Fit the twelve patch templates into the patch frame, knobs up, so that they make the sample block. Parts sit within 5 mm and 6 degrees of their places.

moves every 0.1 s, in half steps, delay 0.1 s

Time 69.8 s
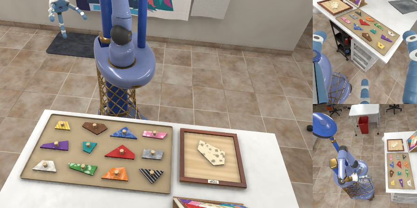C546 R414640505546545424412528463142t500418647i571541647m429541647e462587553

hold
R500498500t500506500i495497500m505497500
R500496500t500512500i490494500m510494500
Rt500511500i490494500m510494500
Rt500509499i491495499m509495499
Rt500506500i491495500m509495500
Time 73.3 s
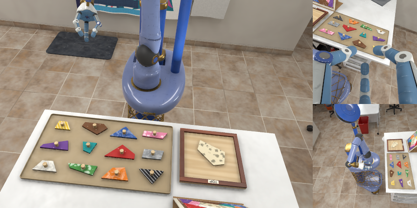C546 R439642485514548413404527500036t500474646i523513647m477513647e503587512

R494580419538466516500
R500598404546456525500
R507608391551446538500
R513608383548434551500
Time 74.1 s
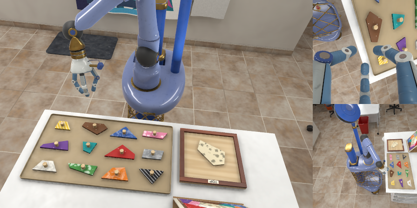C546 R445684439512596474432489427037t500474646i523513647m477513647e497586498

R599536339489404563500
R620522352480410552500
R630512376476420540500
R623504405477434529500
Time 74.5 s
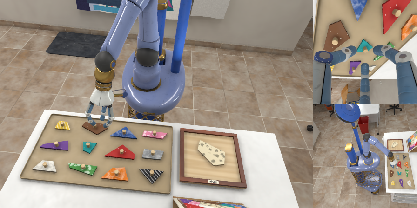C546 R467692407490594467502467406037t500474646i523513647m477513647e500587490

R600498436481450520500
R563498465487470509500
R529498486492486502500
hold
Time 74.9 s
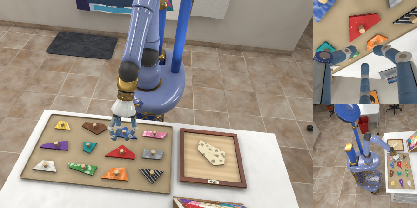C546 R484692395490588454534459415037t500474646i523513647m477513647e503587488

hold
hold
R499506498506500499500
R500514496515500499500
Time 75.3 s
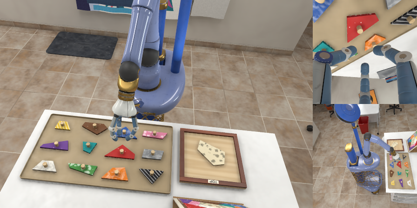C546 R485692395492588453536458416037t500474646i523513647m477513647e503587488

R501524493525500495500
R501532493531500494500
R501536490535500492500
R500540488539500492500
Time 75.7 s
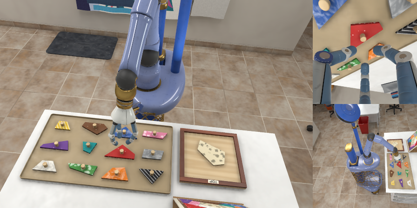C546 R485698394495595471535474410037t500474646i523513647m477513647e503589478

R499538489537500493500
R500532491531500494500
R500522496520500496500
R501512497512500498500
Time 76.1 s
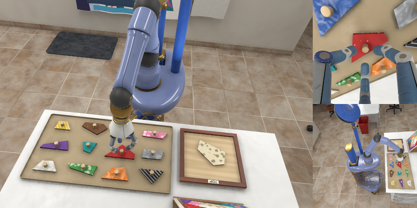C546 R486705392499600494534495406037t500474646i523513647m477513647e502596461

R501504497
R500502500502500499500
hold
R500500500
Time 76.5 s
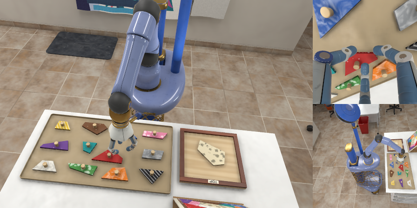C546 R486707392500600500534500406037t500474646i523513647m477513647e502598458

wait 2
R491498496
R482498492500504500500
R470500487500506500500
R464500483500508500500
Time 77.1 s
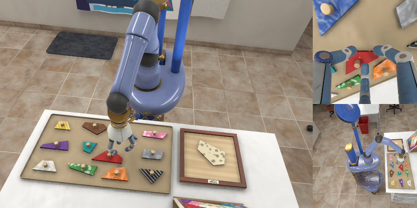C546 R484707391500600500533500406037t500474646i523513647m477513647e501599457

R461500483500508500500
R465500485498508501500
R474500489
R484498493500504500500
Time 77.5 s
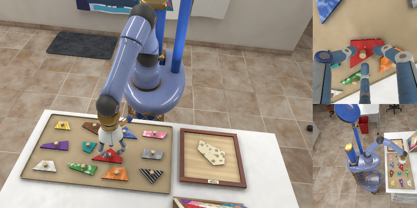C546 R476707388500600500528500404037t500474646i523513647m477513647e498601453

R492498498
R497500499
hold
hold
